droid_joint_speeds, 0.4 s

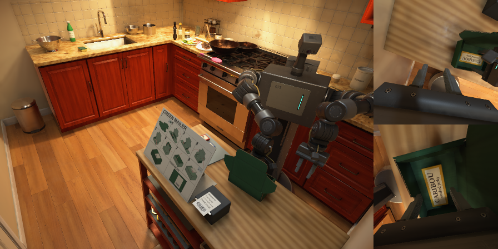R joints 105 -11 -120 59 -68 29 82, 599 9 64, 1 0 -100, 98 -18 1, 68. L joints 123 24 -117 93 -69 21 -32, 593 204 197, 17 -4 -98, -19 -98 0, 40. Torso joints 655. Base. Camera 1447 141 924, -69 -43 -58, -55 84 3

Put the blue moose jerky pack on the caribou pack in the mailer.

[0.29, 0.58, 0.07, 0.85, 0.06, -0.11, -0.57, 0.38, 0.00, 0.00, 0.00, -0.01, 0.00, 0.00, 0.00, 0.64, 0.000, 0.000, 0.000, 0.000]
